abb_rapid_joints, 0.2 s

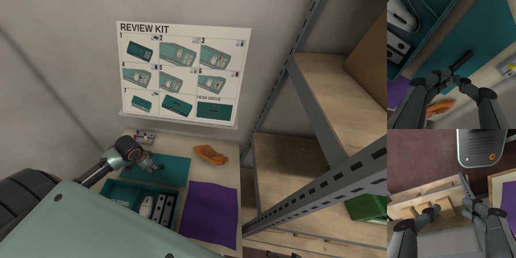R joints -46 5 135 0 -79 -84, 220 -259 880, 18 -5 -98, 4 100 -4, 39, tips 0 -29 146, 12 27 147, -12 27 147. L joints -22 39 124 33 -80 -106, 365 335 922, 25 -5 -97, 58 81 11, 4, tips 0 11 145, 12 -9 146, -12 -11 147. Torso joints 839. Base. Head 22 50. Camera 122 30 1596, 60 24 -77, 37 -93 0
T_ROB_R: MoveAbsJ [-45.6,5.5,135.0,0.4,-79.2,-83.5], vmax, fine, tool0;
T_ROB_R: g_MoveTo 39.1;
T_ROB_R: Set_thumb [0.0,-28.8,145.6];
T_ROB_R: Set_index [11.5,27.4,146.9];
T_ROB_R: Set_middle [-11.5,27.4,146.9];
T_ROB_L: MoveAbsJ [-22.4,39.5,123.8,33.5,-80.2,-105.7], vmax, fine, tool0;
T_ROB_L: g_MoveTo 3.9;
T_ROB_L: Set_thumb [0.0,11.4,145.5];
T_ROB_L: Set_index [11.5,-8.5,146.2];
T_ROB_L: Set_middle [-11.5,-10.7,147.4];
Set_torso [838.7];
Set_base [0.0,0.0,0.0];
Set_head [22.0,50.0];

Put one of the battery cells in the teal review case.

T_ROB_R: Set_thumb [0.0,-28.6,145.7];
T_ROB_R: Set_index [11.5,28.5,146.8];
T_ROB_R: Set_middle [-11.5,28.5,146.8];
T_ROB_L: MoveAbsJ [-26.4,36.8,129.5,34.4,-85.2,-117.4], vmax, fine, tool0;
T_ROB_L: g_MoveTo 0.1;
T_ROB_L: Set_thumb [0.0,5.9,143.5];
T_ROB_L: Set_index [11.5,-6.3,145.5];
T_ROB_L: Set_middle [-11.5,-4.5,145.3];
Set_base [0.1,0.1,0.0];
